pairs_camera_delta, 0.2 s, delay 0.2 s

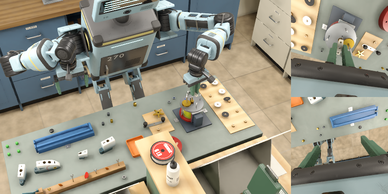R -316 -42 1649, 1 71 71, -93 27 -26, 110. L 232 -24 1791, 2 71 71, -85 38 -36, 15. Base. Camera 1424, -2 -70 -71

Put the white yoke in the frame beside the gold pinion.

R: position x=+0 y=+0 z=+0 | L: position x=-8 y=+8 z=+10 rotation rx=+0.2 ry=+6.1 rz=+6.3 grip=-14 | base forward=+0 left=+0 turn_left=+0.0
